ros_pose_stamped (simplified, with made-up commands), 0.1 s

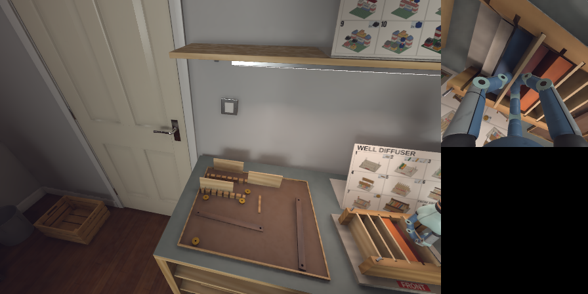R 484 -352 972, 1 -7 -100, -9 99 -7, 3, tips 0 -13 147, 6 5 145, -6 5 145. Base. Camera 55 229 1574, 78 18 -60, 22 -98 0
pose: {position: {x: 0.4842, y: -0.3520, z: 0.9723}, orientation: {x: -0.046, y: 0.998, z: -0.034, w: 0.001}}
gripper: {position: 0.0025}
thumb: {thumb_x: 0.0000, thumb_y: -0.0125, thumb_z: 0.1467}
index: {index_x: 0.0064, index_y: 0.0048, index_z: 0.1454}
middle: {middle_x: -0.0055, middle_y: 0.0047, middle_z: 0.1455}
base: {forward: 0.0000, left: 0.0000, turn_left: 0.000}

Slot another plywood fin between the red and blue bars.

pose: {position: {x: 0.4840, y: -0.3511, z: 0.9643}, orientation: {x: -0.046, y: 0.998, z: -0.036, w: 0.002}}
gripper: {position: 0.0000}
thumb: {thumb_x: 0.0000, thumb_y: -0.0033, thumb_z: 0.1426}
index: {index_x: -0.0017, index_y: -0.0012, index_z: 0.1402}
middle: {middle_x: 0.0035, middle_y: -0.0023, middle_z: 0.1390}
base: {forward: 0.0000, left: 0.0002, turn_left: 0.000}
